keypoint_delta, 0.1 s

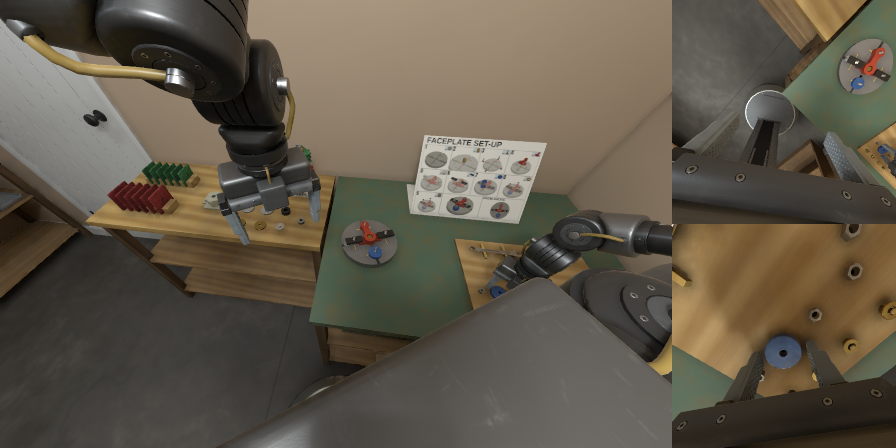R 498 644 287, 0 100 0, 70 0 -72, 57. L -93 285 246, 0 100 0, 92 0 40, 110. Base. Camera 674, 0 76 65, 100 0 0

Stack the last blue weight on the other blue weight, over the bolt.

R500504500501501500501501500 L500500500 B500500500
